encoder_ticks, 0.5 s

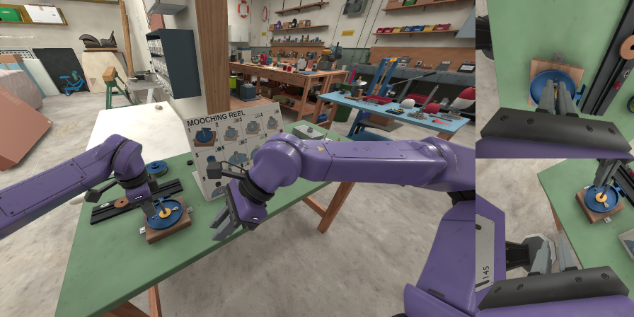R joints 140 53 70 130 122 65 -41, 333 -28 162, -1 58 -81, 100 1 0, 18. L joints 105 44 90 100 61 121 122, 497 164 80, 0 -1 -100, 96 28 0, 11. Torso joints 613. Base. Camera 135 -22 495, 79 -20 -58, -25 -97 0
3637,2646,2848,3525,3433,2783,1580,18,3240,2548,3069,3185,2744,3421,3437,11,613,0,0,2048

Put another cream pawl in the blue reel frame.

3637,2646,2848,3525,3433,2783,1580,18,3214,2560,3061,3203,2733,3392,3449,6,613,0,0,2048
